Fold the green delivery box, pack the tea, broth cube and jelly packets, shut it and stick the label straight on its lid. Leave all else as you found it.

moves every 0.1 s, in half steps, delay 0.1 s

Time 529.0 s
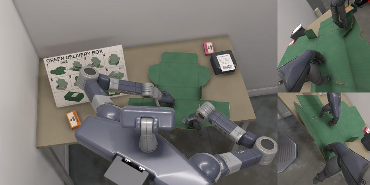C558 R555919458513593465468538587096t515487623i521607624m504606625r488607621l473601604e614853400 L516931498491599496408490462052t515487624i521418625m504420625r488419622l473417609e424848493

R500496500
R491468512501500502500 Li501503501
R481434527504502502500i501500500
R458460537516508505500i500501500 Li501503501
R436516539529514508500i499500500e483526523
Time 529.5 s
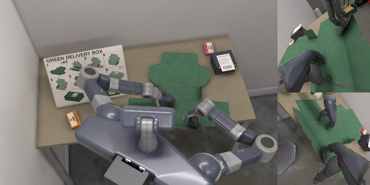C558 R552910462512594468469534589096t515487623i522605624m504606625r488607621l473601604e613851404 L516931498491599496408490462052t515487624i521419626m504420625r488419622l473417609e424848493

R445564527527506509500e485550507
R470590513522494509500e491564484
R494576512508476504500e494538489 Li501504500
R507540520496458498500e494494515
R512516529488450497500
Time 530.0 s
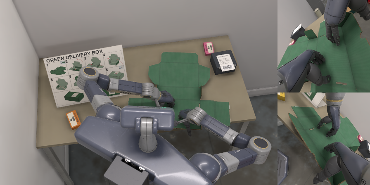C558 R543927469507598484460518590096t515487623i521606624m504606625r488607621l473601604e610860406 L516931498491599496408490462052t515487624i521419626m504420625r488419622l473417609e424848493

R514504532482450496500
R518500534480454497500t496504501 Li501504501
R520504533482458499500t491507502
R515514523488468501500t488510503 Li501506500
R513526513494482502500t487512504 Li501507500
